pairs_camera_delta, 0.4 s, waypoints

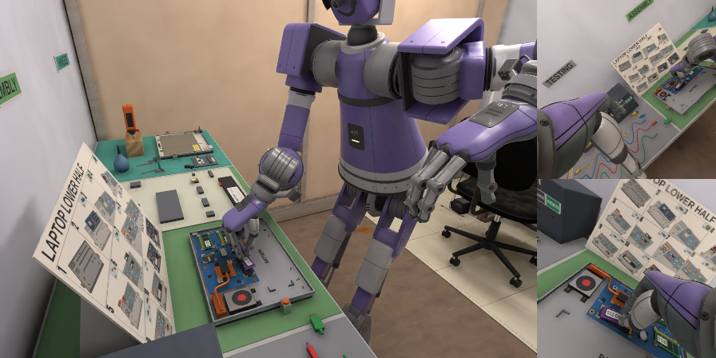R -61 173 754, 2 93 37, -93 16 -33, 0, tips 14 37 125, 17 52 126, 6 44 63, -10 42 56. L 247 29 435, 1 90 43, 98 -9 17, 96, tips 15 12 123, 21 -106 124, 4 -106 125, -13 -107 122. Base. Camera 528, -1 -90 -43

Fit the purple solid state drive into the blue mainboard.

R: position x=+2 y=+8 z=-1 rotation rx=-0.3 ry=-0.1 rz=-0.1 thumb thumb_x=+2 thumb_y=+13 thumb_z=-4 index index_x=+1 index_y=-13 index_z=-5 middle middle_x=+0 middle_y=+0 middle_z=+0 ring ring_x=+0 ring_y=+0 ring_z=+0 | L: position x=+0 y=+0 z=+0
